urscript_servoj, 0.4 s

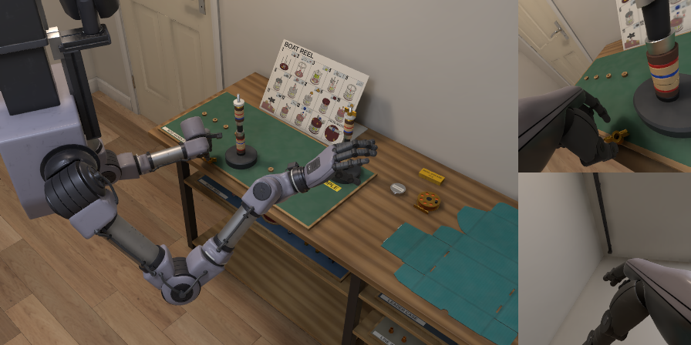R joints 26 14 111 138 30 -136, 685 -318 496, 92 -36 -18, 16 -9 98, 96, tips 15 -12 123, 26 105 124, 5 106 125, -16 106 122, -40 102 103. L joints 8 4 86 -31 -78 75, 489 397 52, 9 -1 -100, -32 -95 -2, 20, tips 15 -22 124, 23 -71 125, 5 -43 74, -11 -40 66, -27 -38 60. Torso joints 491. Base. Camera 94 -1194 1369, 26 71 -66, 93 -36 -1
servoj([0.4508, 0.2498, 1.9289, 2.4062, 0.5271, -2.3689]) # right
rq_move(0) # right
set_thumb([0.015, -0.012, 0.123]) # right
set_index([0.026, 0.105, 0.124]) # right
set_middle([0.005, 0.106, 0.125]) # right
set_ring([-0.016, 0.106, 0.122]) # right
set_little([-0.040, 0.102, 0.103]) # right
servoj([0.1353, 0.0777, 1.4986, -0.5345, -1.3557, 1.3147]) # left
rq_move(202) # left
set_thumb([0.015, -0.022, 0.124]) # left
set_index([0.023, -0.071, 0.125]) # left
set_middle([0.005, -0.043, 0.074]) # left
set_ring([-0.011, -0.040, 0.066]) # left
set_little([-0.027, -0.038, 0.060]) # left
set_torso([0.491])
set_base([0.000, 0.000, 0.0000])

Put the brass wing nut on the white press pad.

servoj([0.4503, 0.2503, 1.9294, 2.4073, 0.5273, -2.3690]) # right
servoj([0.1427, 0.0747, 1.4187, -0.5462, -1.2855, 1.3594]) # left
rq_move(206) # left
set_thumb([0.015, -0.023, 0.124]) # left
set_index([0.023, -0.070, 0.125]) # left
set_middle([0.005, -0.043, 0.075]) # left
set_ring([-0.011, -0.040, 0.065]) # left
set_little([-0.027, -0.037, 0.059]) # left
